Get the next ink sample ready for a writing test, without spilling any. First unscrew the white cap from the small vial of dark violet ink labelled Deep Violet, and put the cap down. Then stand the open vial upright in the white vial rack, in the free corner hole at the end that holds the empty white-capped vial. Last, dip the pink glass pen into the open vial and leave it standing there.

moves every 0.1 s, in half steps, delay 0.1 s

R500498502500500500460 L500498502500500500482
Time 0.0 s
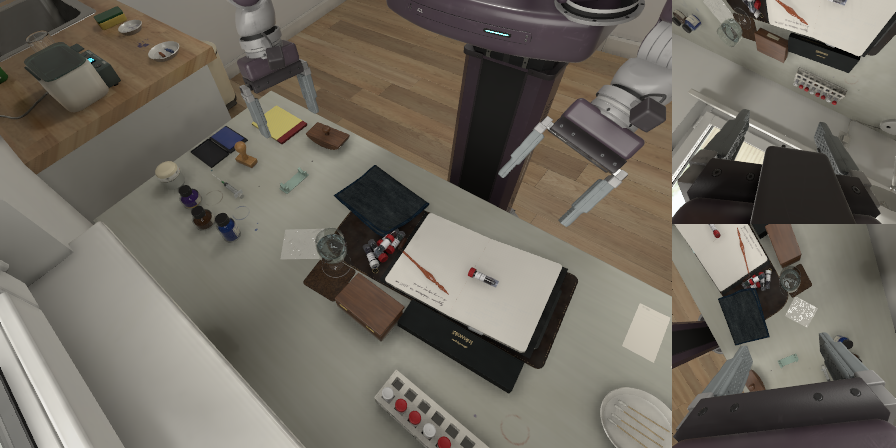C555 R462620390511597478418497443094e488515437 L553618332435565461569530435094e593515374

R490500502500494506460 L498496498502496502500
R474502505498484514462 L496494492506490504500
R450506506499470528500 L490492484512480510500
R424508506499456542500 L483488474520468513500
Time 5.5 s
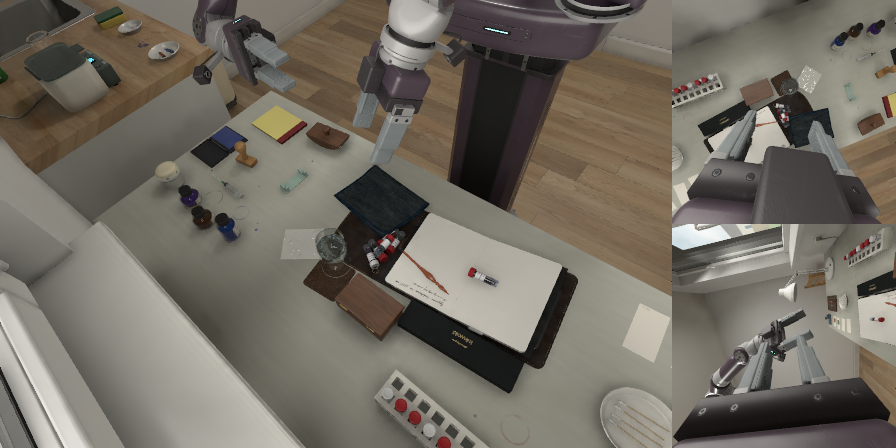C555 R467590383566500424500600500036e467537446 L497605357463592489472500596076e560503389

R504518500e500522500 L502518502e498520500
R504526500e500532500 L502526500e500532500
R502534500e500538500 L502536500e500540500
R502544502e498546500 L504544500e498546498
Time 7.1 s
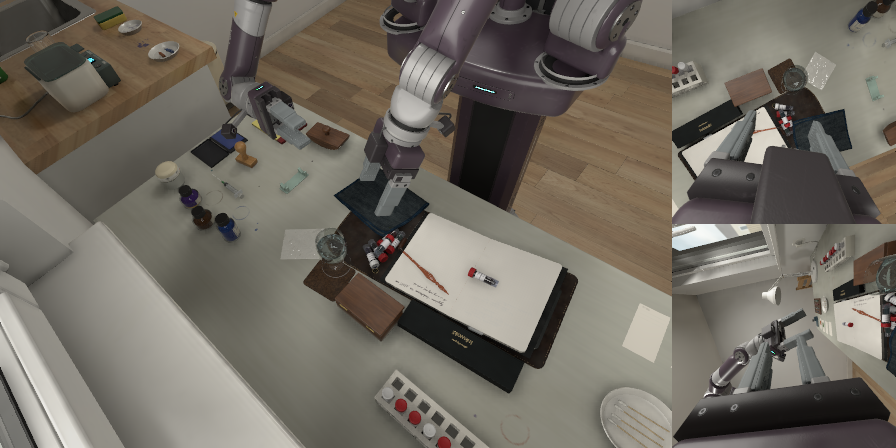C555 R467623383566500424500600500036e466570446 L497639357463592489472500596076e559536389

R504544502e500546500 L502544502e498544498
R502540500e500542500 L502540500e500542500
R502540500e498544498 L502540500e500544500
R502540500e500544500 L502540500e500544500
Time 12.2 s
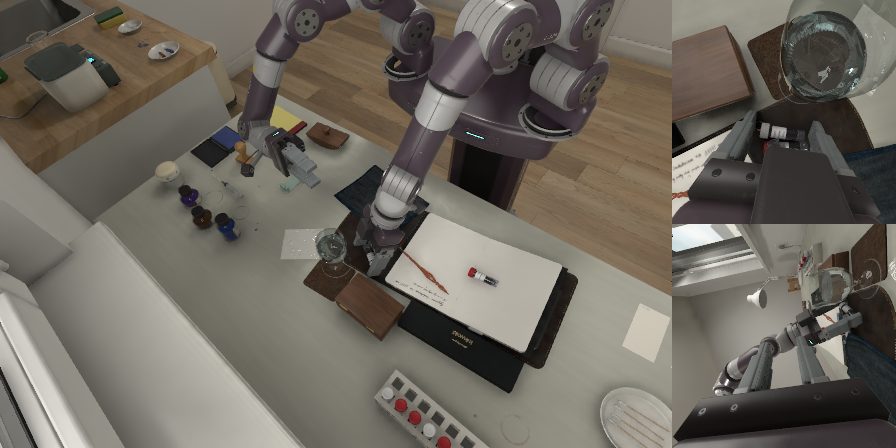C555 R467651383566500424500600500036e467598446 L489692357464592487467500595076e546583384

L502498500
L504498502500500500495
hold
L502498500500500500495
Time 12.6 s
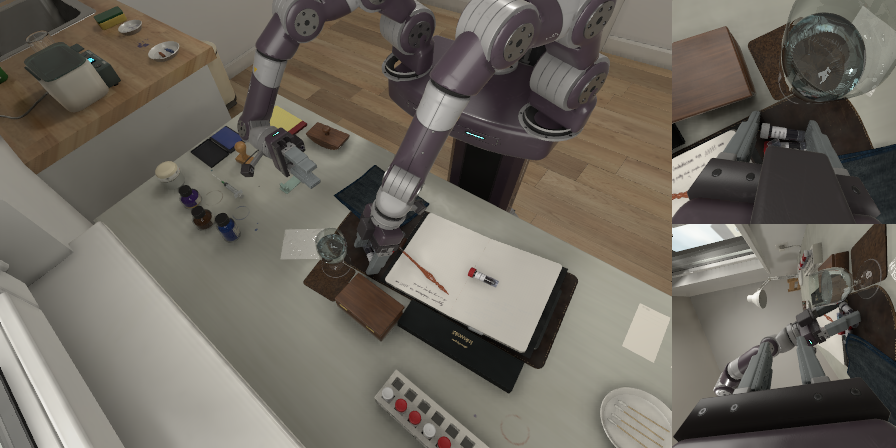C555 R467651383566500424500600500036e467598446 L489692357463592487467500594066e546584384

hold
L502500500500500500495
hold
L502498502500500500495
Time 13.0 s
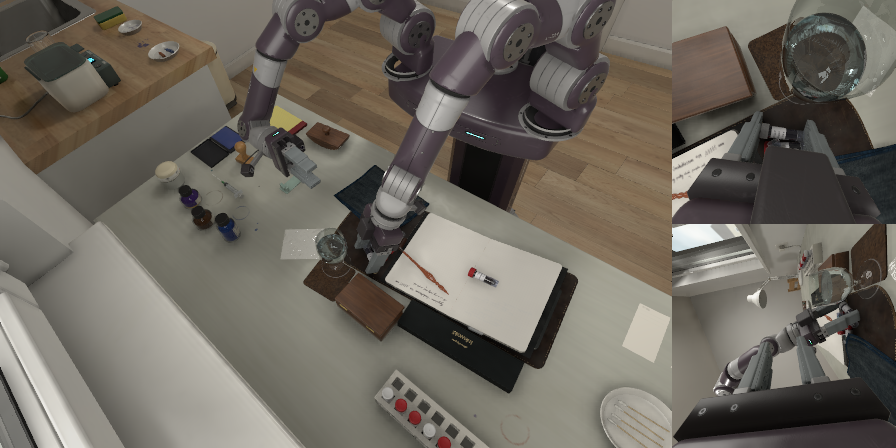C555 R467651383566500424500600500036e467598446 L489692357463592487467500594059e546584384

hold
L502498500500500500495
hold
hold
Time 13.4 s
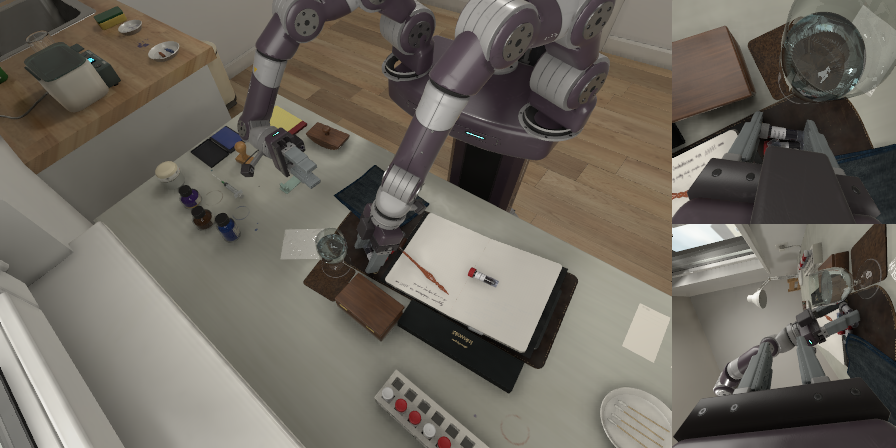C555 R467651383566500424500600500036e467598446 L489692357463592487467500594059e546583384

hold
L500498500500500500504
hold
hold
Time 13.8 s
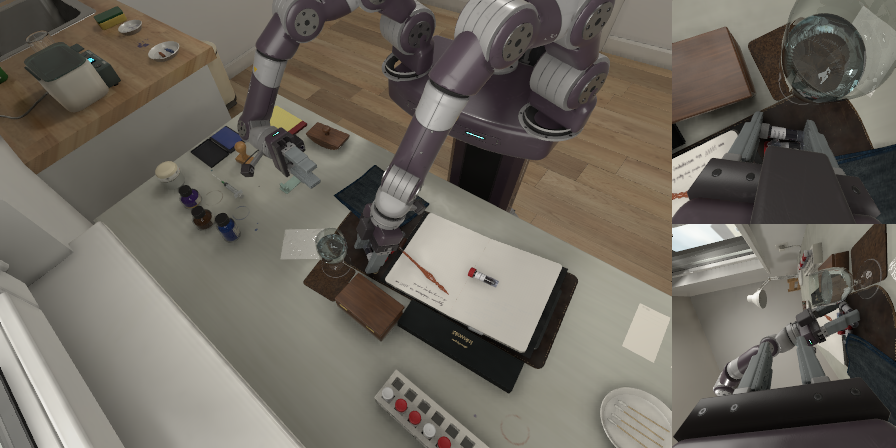C555 R467651383566500424500600500036e467598446 L489692357463592487467500594059e546583384

hold
hold
hold
hold
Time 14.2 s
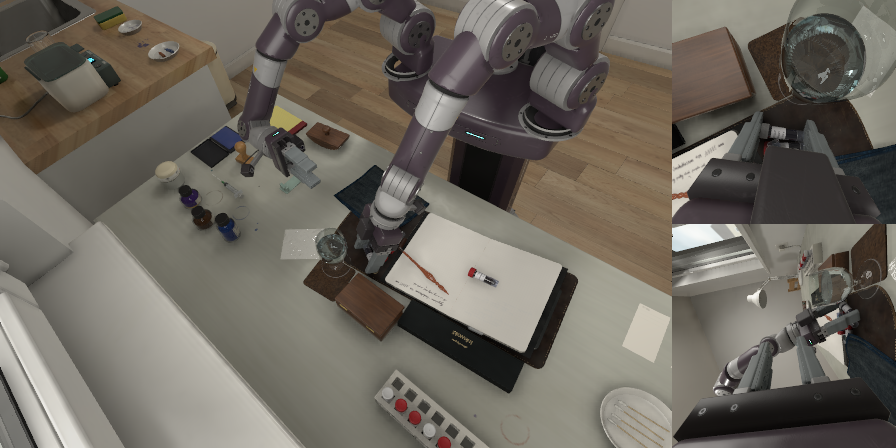C555 R467651383566500424500600500036e467598446 L489692357463592487467500594059e546583384

hold
hold
hold
hold
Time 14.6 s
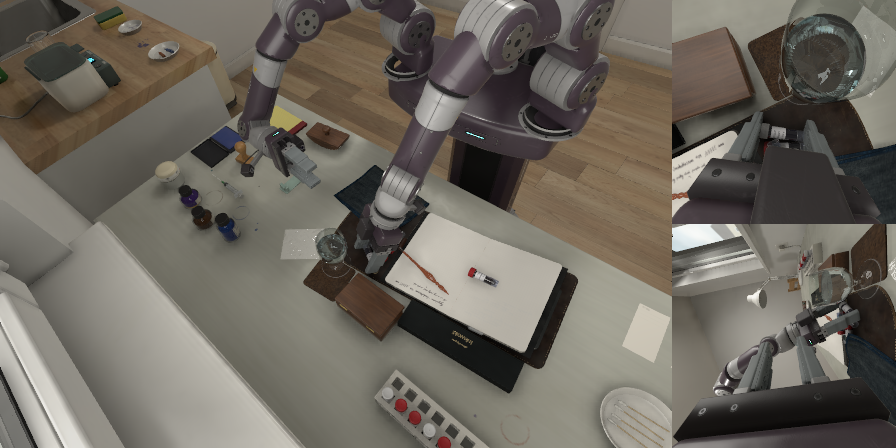C555 R467651383566500424500600500036e467598446 L489692357463592487467500594059e546583384

hold
hold
hold
hold
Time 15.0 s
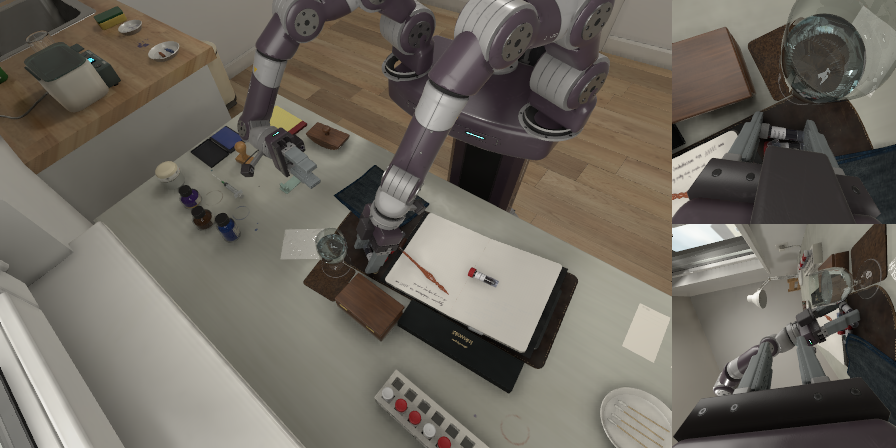C555 R467651383566500424500600500036e467598446 L489692357463592487467500594059e546583384

hold
hold
hold
hold
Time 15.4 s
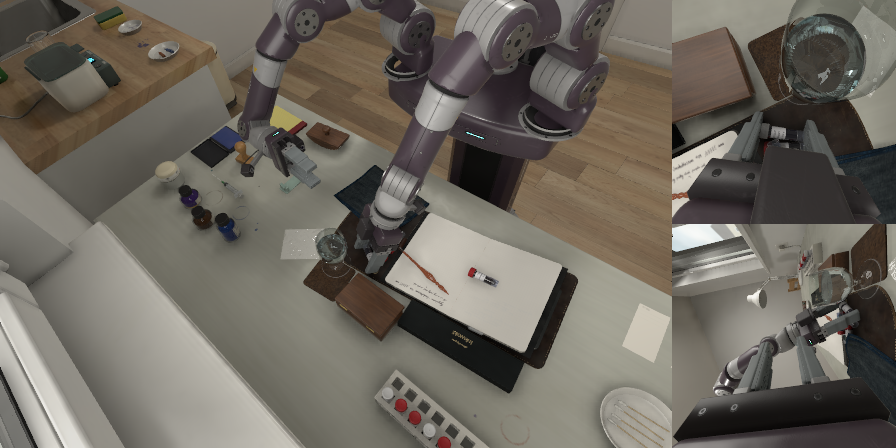C555 R467651383566500424500600500036e467598446 L489692357463592487467500594059e546583384

hold
hold
hold
hold
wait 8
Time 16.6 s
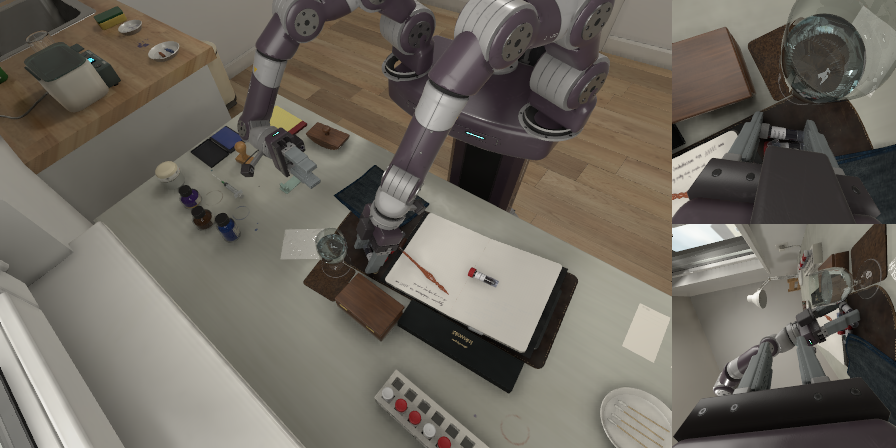C555 R467651383566500424500600500036e467598446 L489692357463592487467500594059e546583384

hold
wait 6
L500496500
L498490500
L498472500
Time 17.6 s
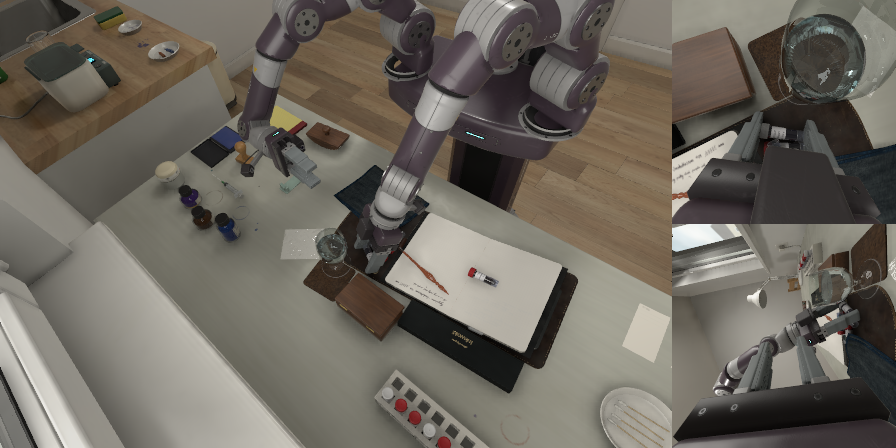C555 R467651383566500424500600500036e467598446 L489692356463592487467500594059e546583384

L502454500500504498500
L514430498502516492500
R504498500 L528414497504532486500
L542402495503548482500
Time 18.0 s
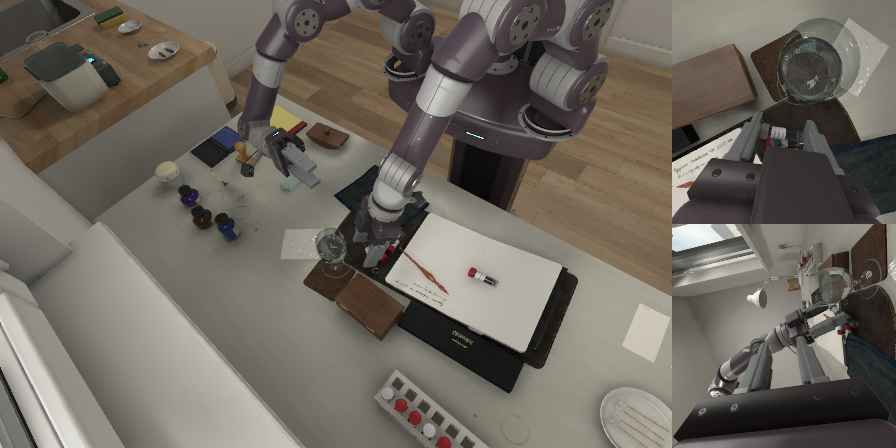C555 R467651383566500424500600500036e467598446 L489683356465593489472501596059e548576384

R508498496500498500500 L548402493503558482500
R518498485498494502500 L542416489506562494500
R529498475498490502500 L532432485506564508500
R539498467496486502500 L524444483509564518500
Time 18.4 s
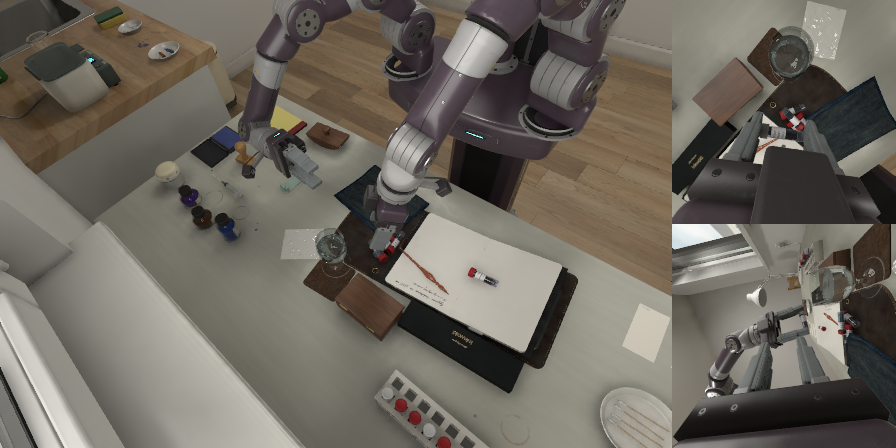C555 R469651381567500426500600500036e467598445 L498664355472596503511500599059e558566385

R545498463496484504500 L520452485509562522500
R547500461496484504500 L514462490509550520500
R547500463496484502500 L512474494506532516500
R545498463496484502500 L508488498502516508500
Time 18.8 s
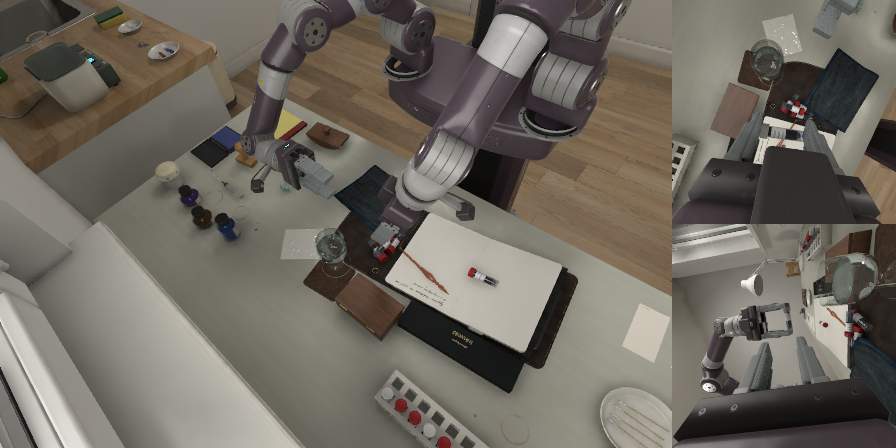C555 R477652374575500434498600497036e470600438 L501653352464591522551499586059e564565380

R547498465498486504500 L502494500
R547498465498490504500 L500498500500502500500
R547498465
R547498467498498500500
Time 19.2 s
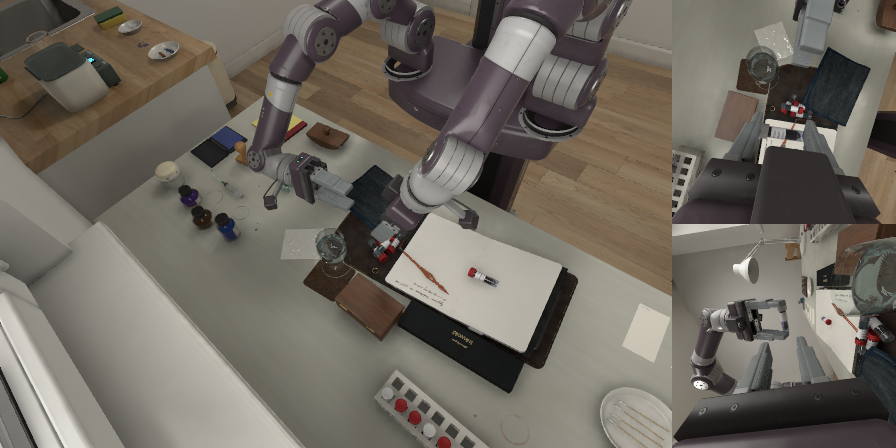C555 R487652365582500442496600495036e474602431 L502652352463589526558500582059e565565379

R549498468 L502498502
R545498471
R537498477 L502498502
R524498485
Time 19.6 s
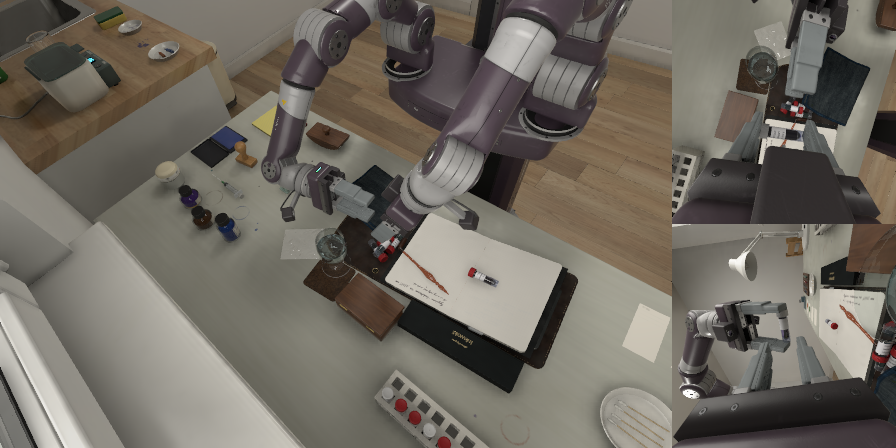C555 R497652358582500443496600494036e479601426 L502652351463589526558500582059e565565379

R512498494
R506498498
hold
hold
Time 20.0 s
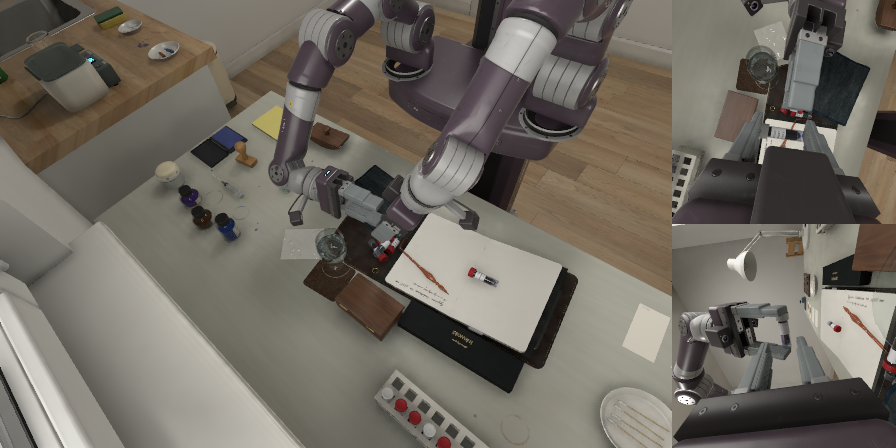C555 R500651356582500443496600494036e481601424 L502652351463589526558500582059e565565379

hold
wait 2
R500498504
hold
hold
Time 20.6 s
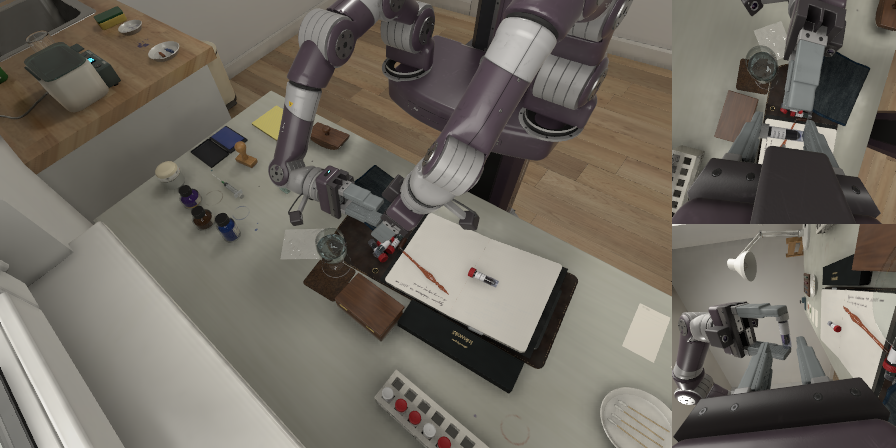C555 R500651356582500443496600494036e481601424 L502652351463589526558500582059e565565379

hold
hold
hold
hold
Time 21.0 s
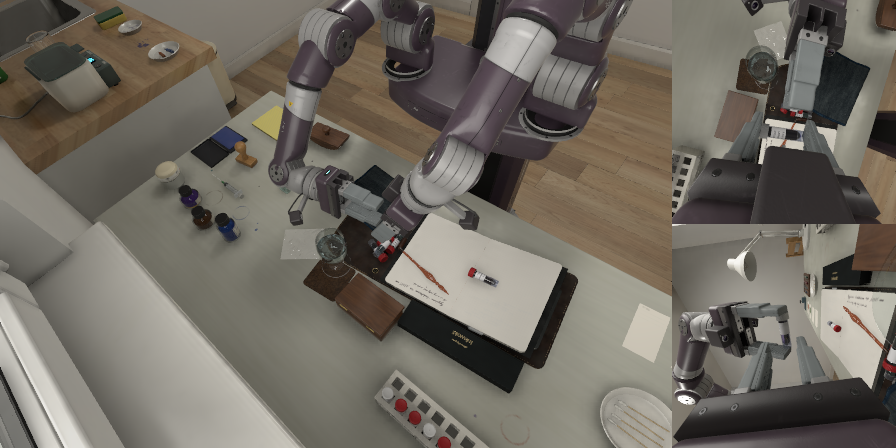C555 R500651356582500443496600494036e481601424 L502652351463589526558500582059e565565379

hold
hold
hold
hold
hold
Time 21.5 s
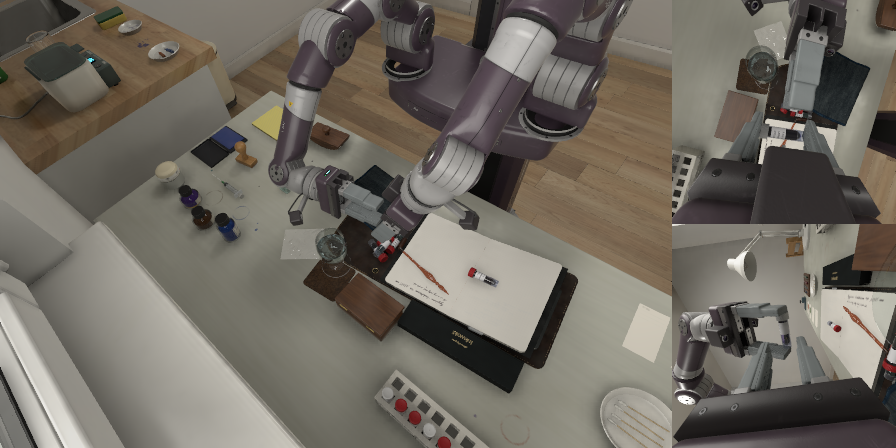C555 R500651356582500443496600494036e481601424 L502652351463589526558500582059e565565379

hold
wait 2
R508500498
R516500492
R524500485
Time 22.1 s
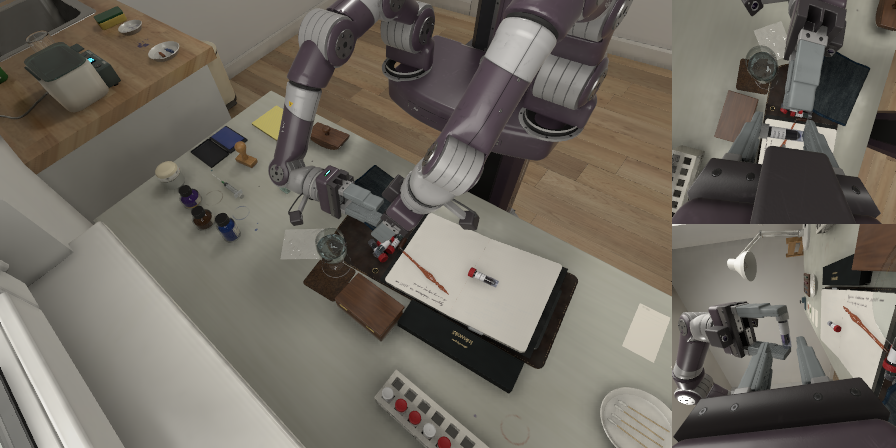C555 R501652356582500443496600494036e482601424 L502652351463589526558500582059e565565379

R529500479502500500500
R533500477
R533500481
R526498485
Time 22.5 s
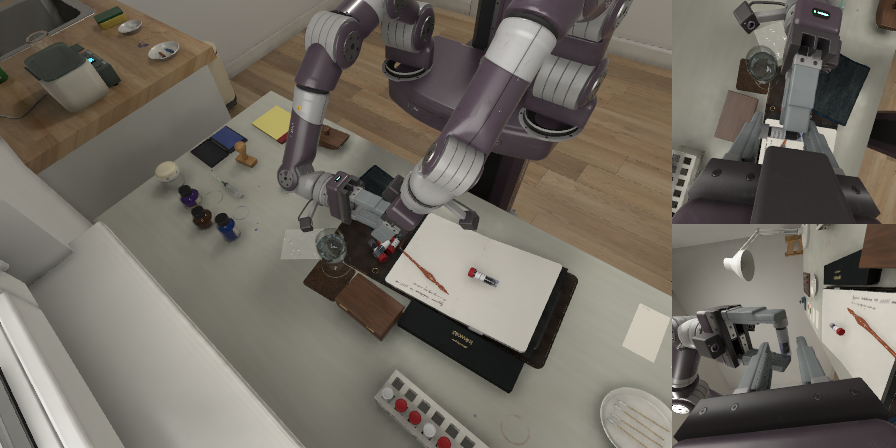C555 R506652351582500443496600495036e485601421 L502652351463589526558500582059e565565379

R516498492
hold
R502498500
R502498502
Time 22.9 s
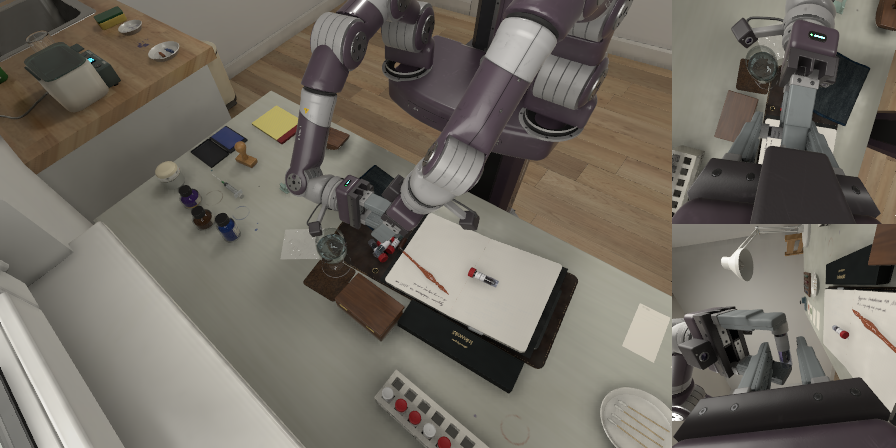C555 R510652349582500443496600495036e487601420 L502652351463589526558500582059e565565379

hold
hold
hold
R500498502500500500464
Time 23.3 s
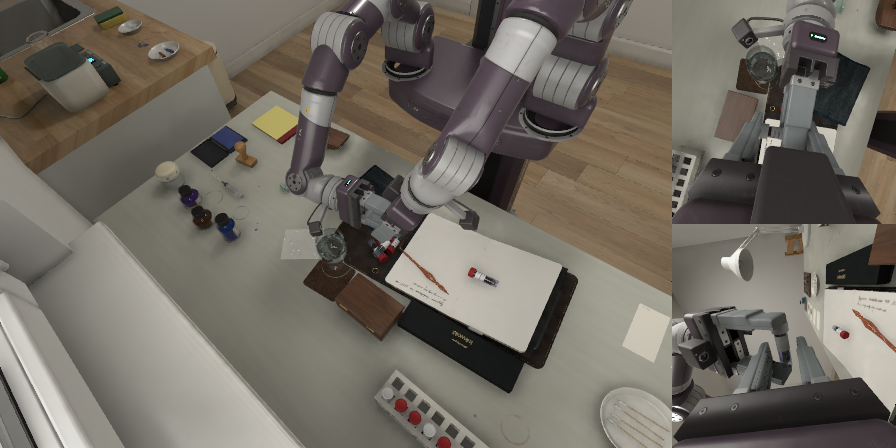C555 R510652349582500443496600495036e487601420 L502652351463589526558500582059e565565379

hold
hold
hold
hold
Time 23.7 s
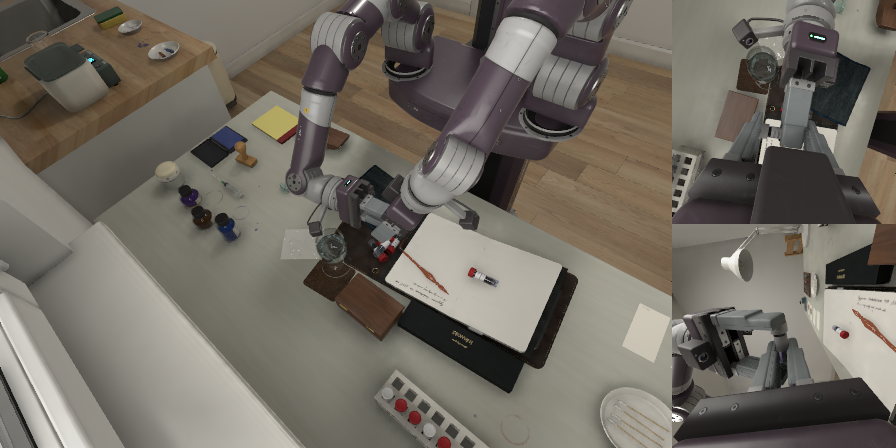C555 R510652349582500443496600495015e487601420 L502652351463589526558500582059e565565379

hold
R500498502498500500500
hold
hold
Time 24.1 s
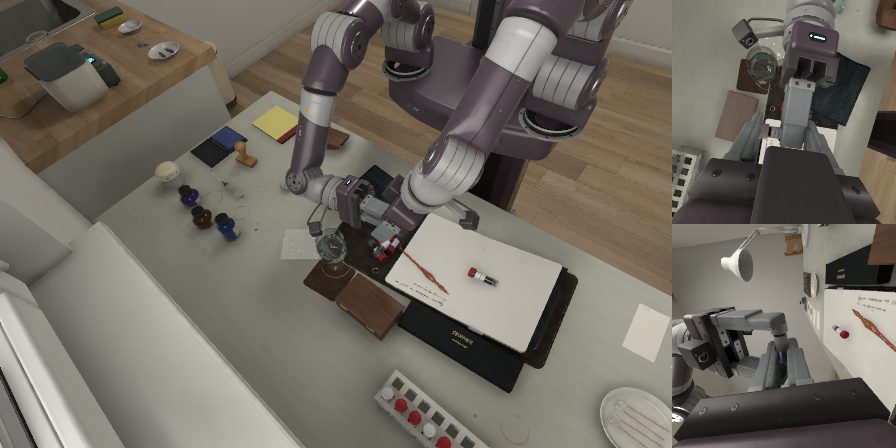C555 R510652349582500443496600495015e487601420 L502652351463589526558500582059e565565379

hold
hold
hold
hold
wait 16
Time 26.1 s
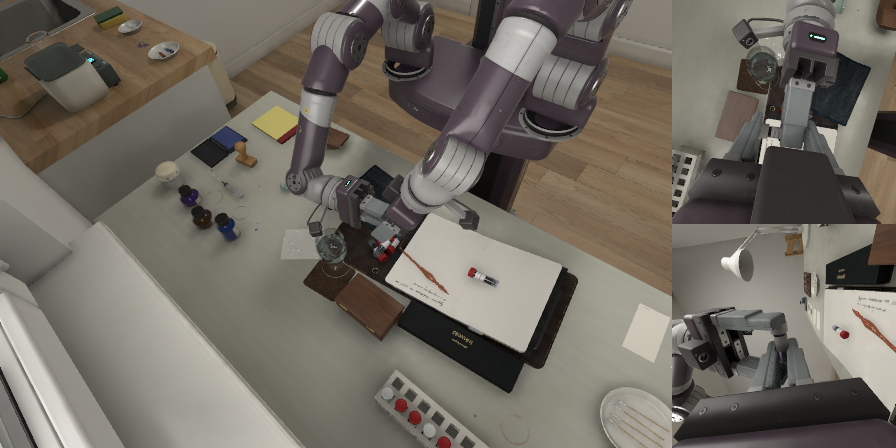C555 R510652349582500443496600495015e487601420 L502652351463589526558500582059e565565379

hold
hold
hold
hold
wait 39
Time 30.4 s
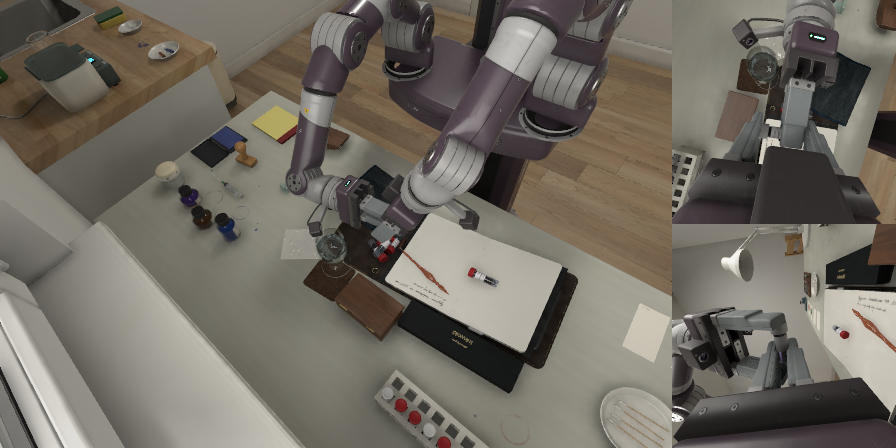C555 R510652349582500443497600495015e487601420 L502652351463589526558500582059e565565379

hold
hold
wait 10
L502498502500500500511
hold
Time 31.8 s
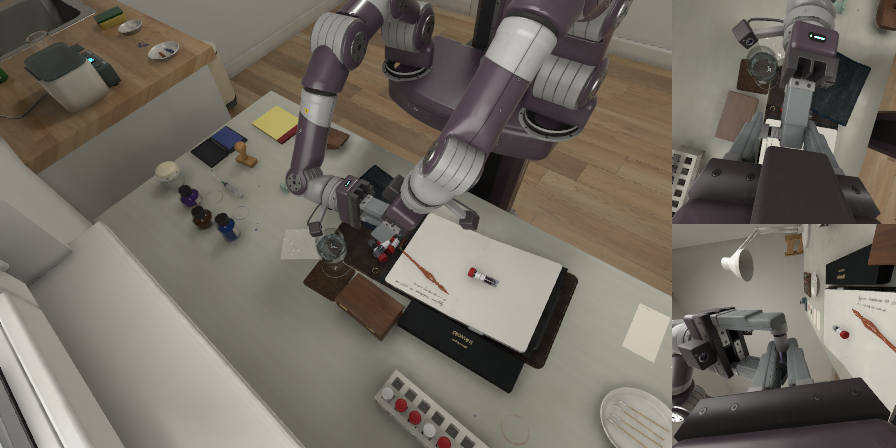C555 R510652349582500443497600495015e487601420 L502652351463589526558500582059e565565379

hold
hold
hold
hold
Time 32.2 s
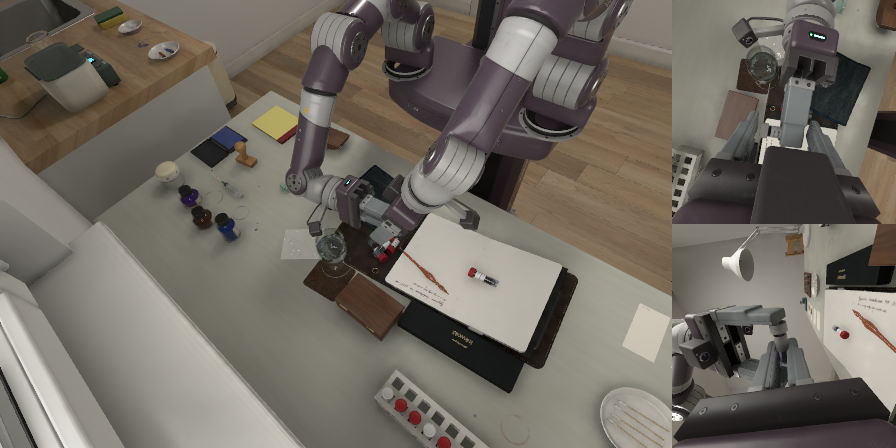C555 R510652349582500443496600495015e487601420 L502652351463589526558500582070e565565379

L502496500498500498500
L506488498494500492500
L510482496492500486500
L512482496490502486500
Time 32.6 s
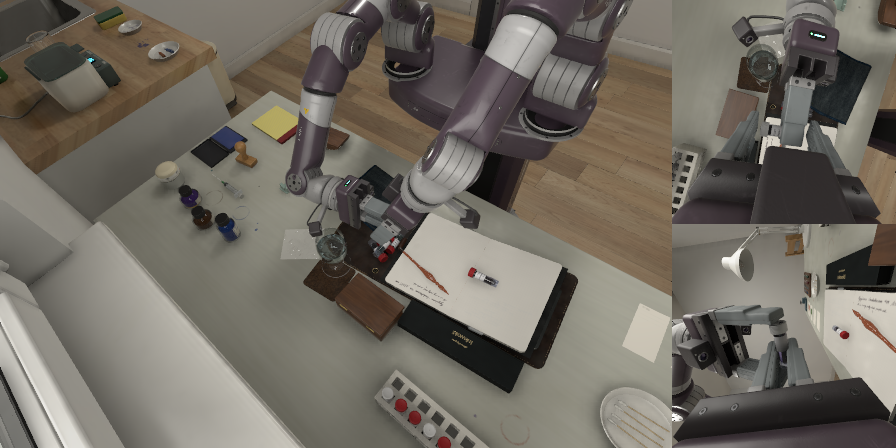C555 R510652349582500443496600495015e487601420 L503651351465590524558500582070e565565380

L512484496492502488500
L510484496492504490500
L510484498492504490500
L508482498490504490500
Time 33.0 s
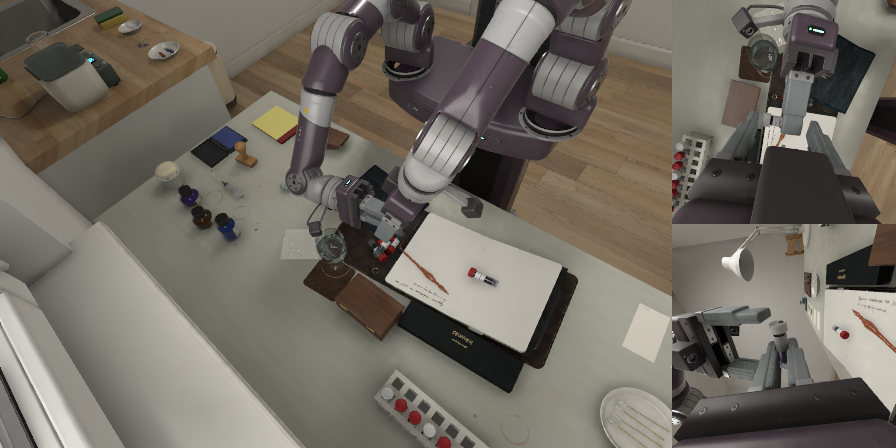C555 R510652349582500443496600495015e487601420 L505648350473595519559501581070e565563382

L510482498490504490500
R502498504496500504500 L514488502488512490500
R504500506484500512500 L522488509480534491500
R506504510469498523500 L525480517476558493500
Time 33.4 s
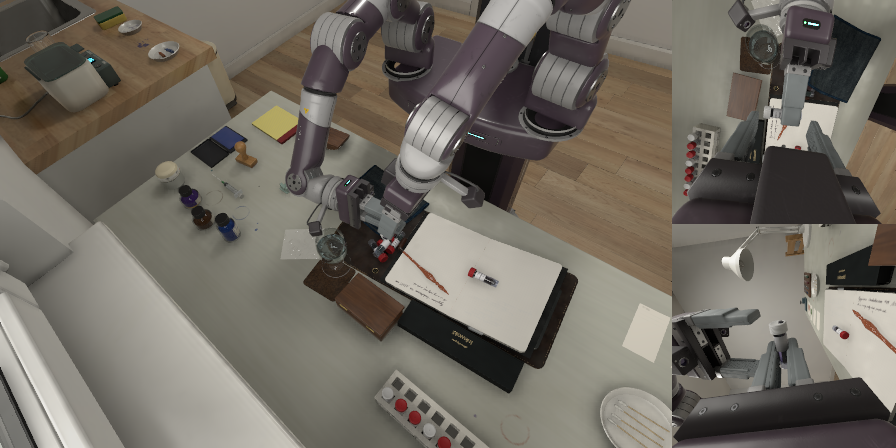C555 R510652349582500443495600494015e487601420 L507645349481597512563503578070e565560384

R508506516453498535500 L525480525476572495500
R511506518441498546500 L525484527476576499500
R511506518437498550500 L523486529476578501500
R513508518435496550500 L523486529476578501500
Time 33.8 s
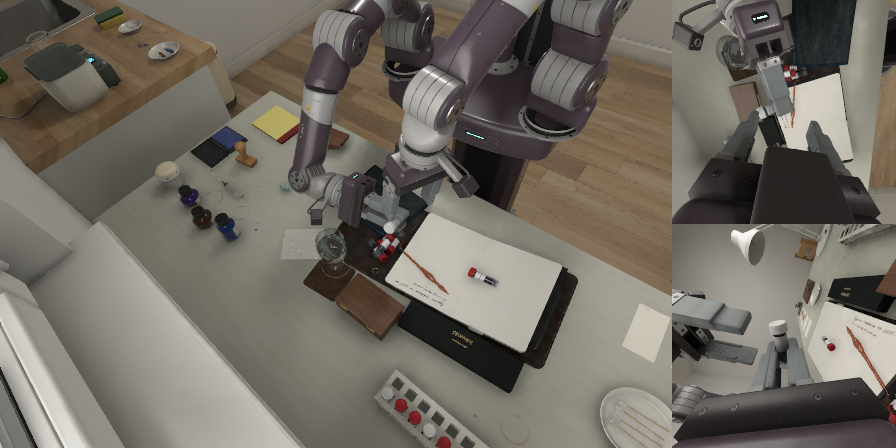C555 R512654352582502443472589463015e488600422 L512642353487599502592512539070e569556391

R511510518435496550500 L523488529476578501500
R511508518435496550500 L521488529476576501500
R511508518436498552500 L519488527476574501500
R511508518435498550500 L513494528480566501500
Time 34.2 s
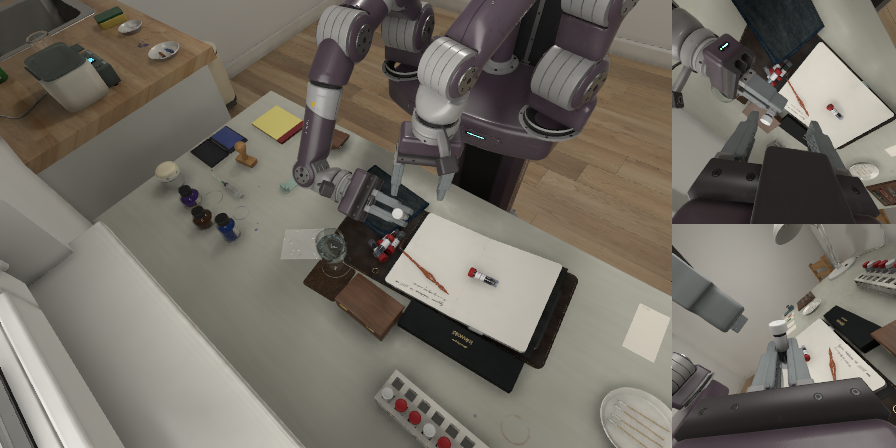C555 R514656355582506443448547429015e490600425 L517639359484598492597514480070e577553399

R511508518437496550500 L503506522486548498500
R508506516445496544500 L490516516492526500500
R506504512459498533500 L484524510498510500500
R504502508475498521500 L486522508
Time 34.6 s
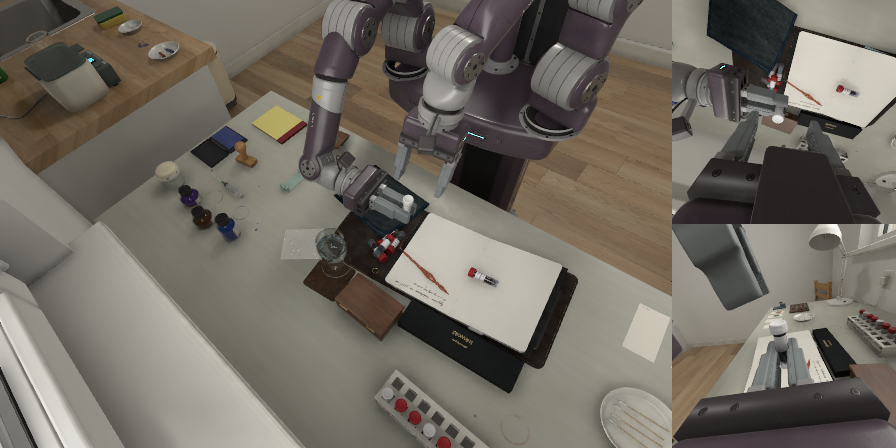C555 R516658358580509441442492419015e492599428 L517640363480597487583510445070e581552403

R504500504488498508500 L492514504500500500500
L498506502
R502498502500500500500 L500502500
hold
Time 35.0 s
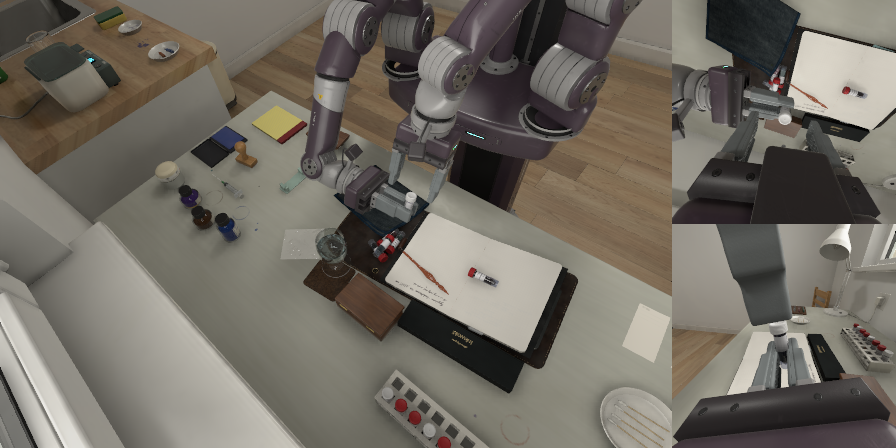C555 R516658359580509441444477420015e493599429 L515644364480597487583510444070e578553402

hold
L502502502500500500495
L500506500498500498500
L500510498498498496495
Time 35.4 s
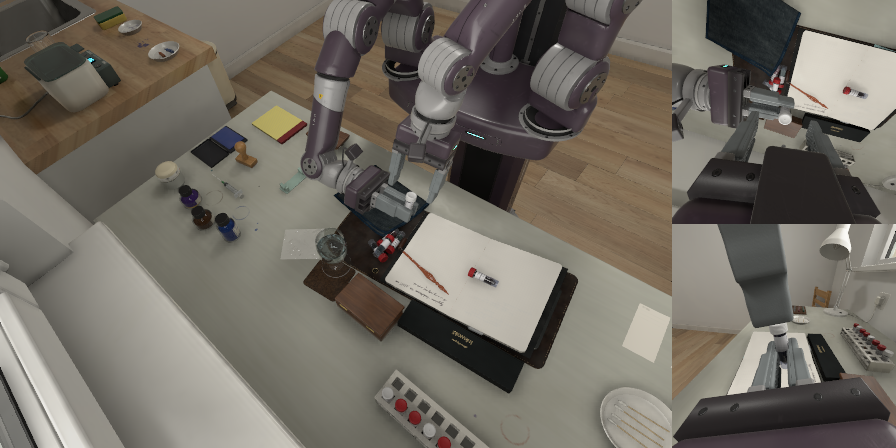C555 R516658359580509441444477420015e493599429 L515645364480597487583510444064e578553401

L498514498498498496500
L498518498498500498495
L498516500
L500512500500500500495
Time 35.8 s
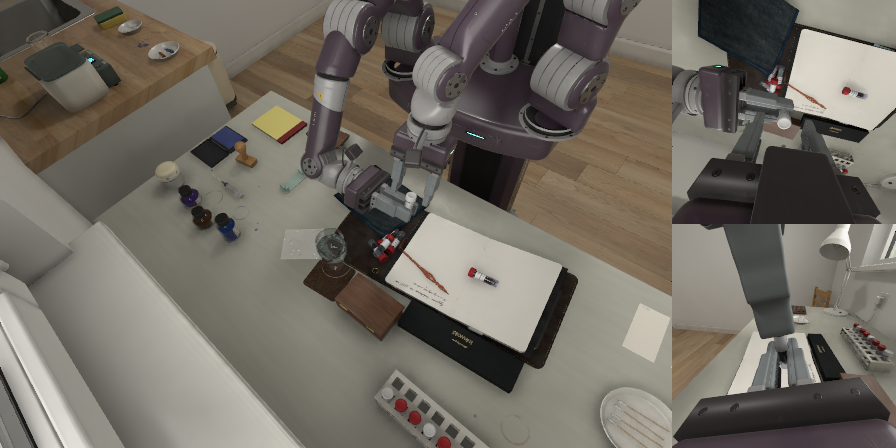C555 R516658359580509441444478420015e493599429 L515648363482597486583507445054e575554400

L500506500
L500502500500500500495
hold
L502498502500500500495
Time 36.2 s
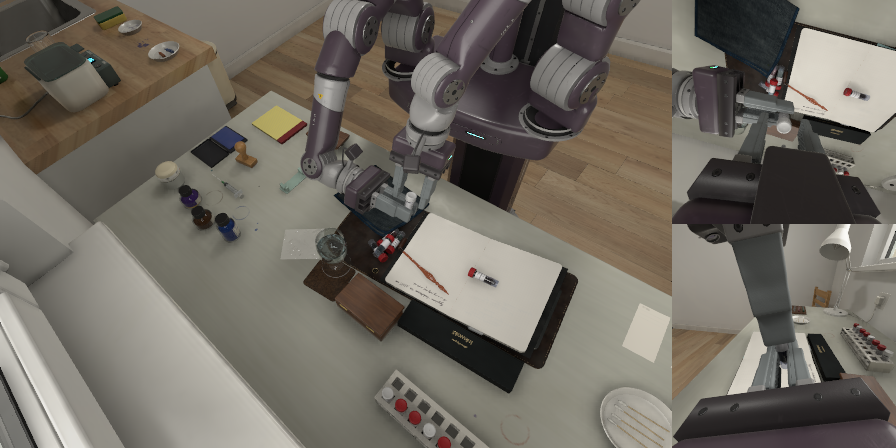C555 R516658359580509441444478420015e493599429 L514650363483597486583507445044e574555399

hold
L500498502500500500495
hold
L502500502500500500466
